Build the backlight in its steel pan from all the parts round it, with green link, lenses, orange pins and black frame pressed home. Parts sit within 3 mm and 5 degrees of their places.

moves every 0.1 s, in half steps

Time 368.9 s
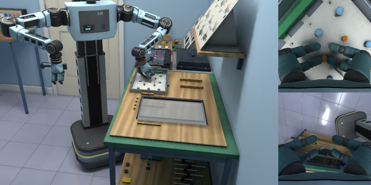C528 R387666584499600500487500599028t519478609i519522609m481523609r481477609e320592613 L519688657533591525560500420015t519516609i519484609m481488606r481512606e546608698

Lm500501500r500500501
L502494502m500500501
L502490502498498502500m500499501r500501501
Lm500499501r500501501
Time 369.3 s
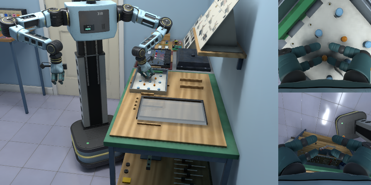C528 R387666584499600500487500599028t519478609i519522609m481523609r481477609e320592613 L519687657533591525560500420015t519516609i519484609m481487607r481513607e546608698

L500494502m500499501r500501501
Lm500499502r500502501
Lm500498502r500502501
hold
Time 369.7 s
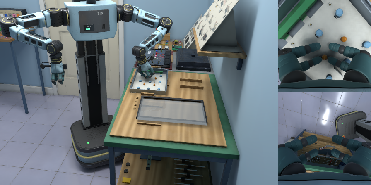C528 R387666584499600500487500599028t519478609i519522609m481523609r481477609e320592613 L519687657532591524561500421015t519516609i519484609m481485609r481515608e546607699

Lr500501501
Lt500495500i500505500m500505500r500496501
Lm500505500
Lt500495500i500505500m500505500r500495500
Lt500495500i500505500m500505500r500495500
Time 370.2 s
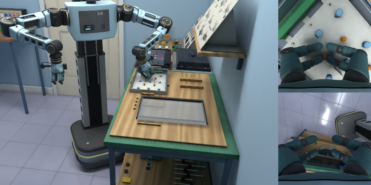C528 R387666584499600500487500599028t519478609i519522609m481523609r481477609e320592613 L519687658532591524561500421005t519510609i519489609m481489609r481512609e546607699

Lt500495500i500505500m500499500r500500499
Lt500495500i500505500m500499499r500501499
Lt500499500i500501500m500502499r500498499
Lt500499498i500503497m500506497r500494497
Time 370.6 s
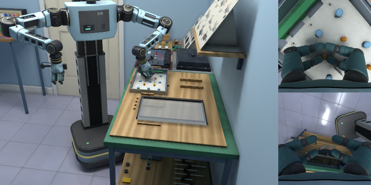C528 R387666584499600500487500599028t519478609i519522609m481523609r481477609e320592613 L519687657532591524561500421000t519507609i519492610m481489609r481512609e546607699

L500506502t500500498i500501498m500505498r500496498
L500516502t500499498i500503497m500505497r500495497
L500526502t500500499i500500499m500502499r500498499
L502530502
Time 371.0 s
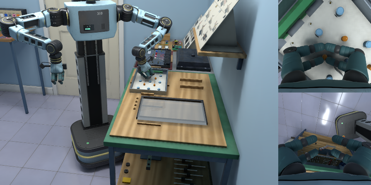C528 R387666584499600500487500599028t519478609i519522609m481523609r481477609e320592613 L519688657532592524561499421000t519507608i519493608m481490607r481510607e546608699

L502530502t500500501
Lt500500501
L503514505t500498500i500503499m500504501r500496501
L505498505t500498498i500504498m500505501r500495501
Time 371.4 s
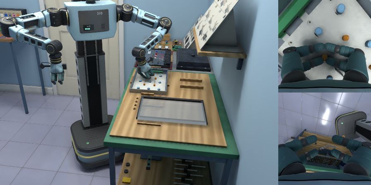C528 R387666584499600500487500599028t519478609i519522609m481523609r481477609e320592613 L519689657531592523561499421000t519507608i519493608m481490605r481510605e546608699

L505490505t500498498
Lt500500499i500500499m500502502r500498502
L503494505i500499500
hold
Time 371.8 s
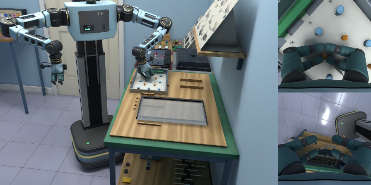C528 R387666584499600500487499599028t519478609i519522609m481523609r481477609e320592613 L519688657532592524561500421000t519507608i519493608m481490609r481511609e546608699

Li500501500m500503499r500497499
Lt500499500i500503499m500505498r500495498
Li500502499m500504498
L503500505t500502500i500499499m500501498r500498498
Lt500508501i500492501m500495500r500504500
Lt500511501i500489501m500492500r500507500
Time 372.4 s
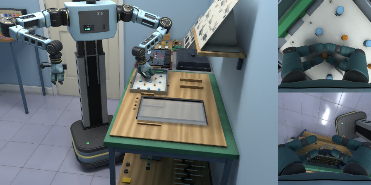C528 R387666584499600500487500599028t519478609i519522609m481523609r481477609e320592613 L519688657532591524561500421001t519509608i519492608m481489608r481511609e546608699

Li500490502m500491501r500508501
Lr500507500
Lt500502500m500497500r500503500
hold
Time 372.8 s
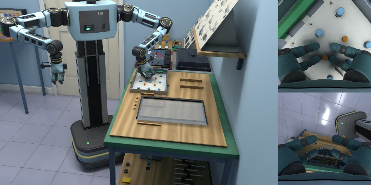C528 R387666584499600500487500599028t519478609i519522609m481523609r481477609e320592613 L519688658532591524561500421020t519518609i519482609m481481609r481519609e546608699

Li500499500
L500496502r500499500
L500488502
L500468502
L500446502
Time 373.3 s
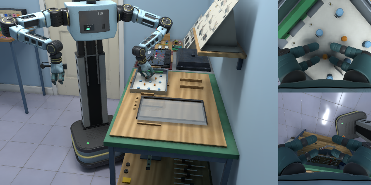C528 R387666584499600500487500599028t519478609i519522609m481523609r481477609e320592613 L519686658532591524561500421021t519518609i519481609m481481609r481518609e546607699

L500432502
L500430502
L500450502
hold
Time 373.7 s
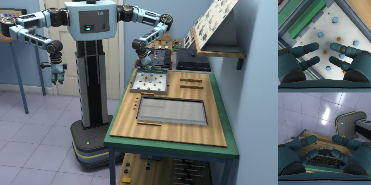C528 R387666584499600500487500599028t519478609i519522609m481523609r481477609e320592613 L519675658532592524561499421021t519518609i519481609m481481609r481518609e547603702

hold
hold
hold
Lt500502503i500498503m500498503r500502503
L500498502t500512513i500489513m500489513r500512513
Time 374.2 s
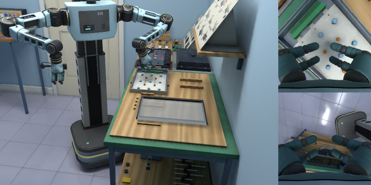C528 R387666584499600500487500599028t519478609i519522609m481523609r481477609e320592613 L519674657532591524561500421023t519519611i519480611m481480610r481519610e547603702

Lt500527520i500471521m500471521r500529521
Lt500538519i500460519m500460519r500540519
Lt500536510i500464511m500464511r500536511
Li500475502m500476503r500525503
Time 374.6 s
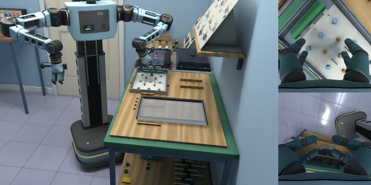C528 R387666584499600500487500599028t519478609i519522609m481523609r481477609e320592613 L519674657532591524561500421103t519561632i519442632m481442632r481558632e547603702

Lt500510499
L500500502
Lm500498500
Rt500498503i500502503m500502503r500498503
Rt500489513i500511513m500511513r500489513
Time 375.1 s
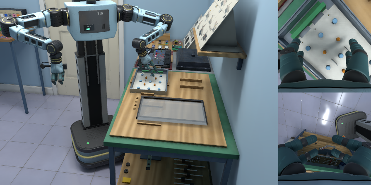C528 R387666584499600500487500599030t519477611i519523610m481524610r481476610e320592613 L519674657532591524561500421112t519566631i519434631m481434631r481567631e547603702

Rt500475520i500527521m500527521r500473521
Rt500463518i500535519m500535519r500465519
Rt500468510i500533511m500532511r500468511
Ri500522503m500522503r500478503
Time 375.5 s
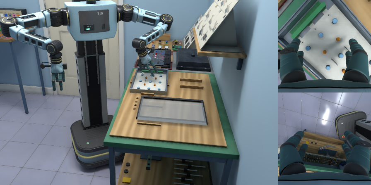C528 R387666584499600500487500599104t519438632i519559631m481559631r481441631e320592613 L519674657532591524561500421112t519566631i519434631m481434631r481567631e547603702

Rt500492500
hold
hold
B501499502
B503495508
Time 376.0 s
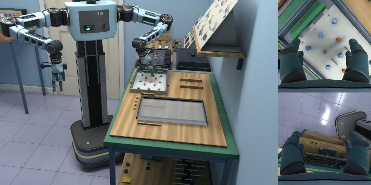C528 R387666584499600500487500599112t519434631i519566631m481566631r481434631e320592613 L519674658532591524561500421112t519566631i519434631m481434631r481567631e547603702

B507490518
B511484528
B515478538
B519473547
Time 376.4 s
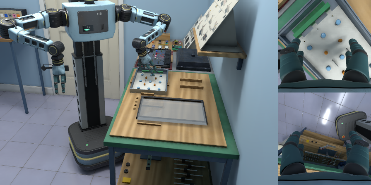C528 R392666576498600500480500598112t519434631i519566631m481566631r481434631e323592600 L518674659530592527566500425112t519566631i519434631m481434631r481567631e543603705

B523469555
B526465562
B529461568
B531458574
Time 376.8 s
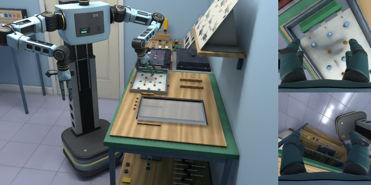C528 R405666558499600500463500593112t519434631i519566631m481566631r481434631e332592569 L515674662525592531578500438112t519566631i519434631m481434631r481567631e531603711

B533456579
B535455583
B536454584
B537453585
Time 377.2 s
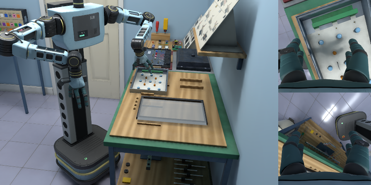C528 R426666537499600500443500582112t519434631i519566631m481566631r481434631e354592532 L509674664517591537591500458112t519566631i519434631m481434631r481567631e514603716

B537453585
B536453584
B534455582
B533457578
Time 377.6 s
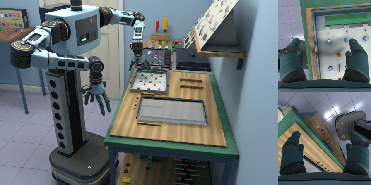C528 R454666522499600499425499566112t519434631i519566631m481566631r481434631e384592499 L504674665508591540598500481112t519566631i519434631m481434631r481567631e495603717

B531460573
B528462567
B525466560
B521470552
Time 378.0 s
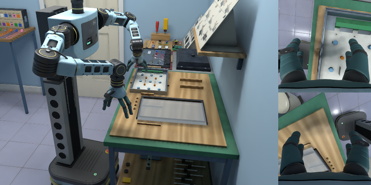C528 R478666515499600499413499549112t519434631i519566631m481566631r481434631e414592479 L499674665500591540600500501112t519566631i519434631m481434631r481567631e480603714

B518475544
B514480535
B510486526
B506491516
